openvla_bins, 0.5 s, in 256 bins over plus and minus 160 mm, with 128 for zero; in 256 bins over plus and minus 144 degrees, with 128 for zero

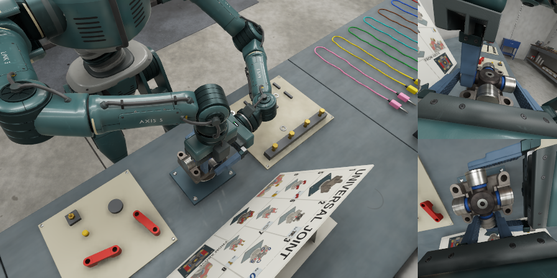R 7 58 676, 1 57 82, 78 -52 35, 34. L -12 36 700, -78 59 -22, -62 -65 44, 110. Base. Camera 716, 1 -55 -83

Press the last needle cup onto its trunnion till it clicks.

128 128 128 128 128 128 113 128 128 128 128 128 128 255 128 128 128
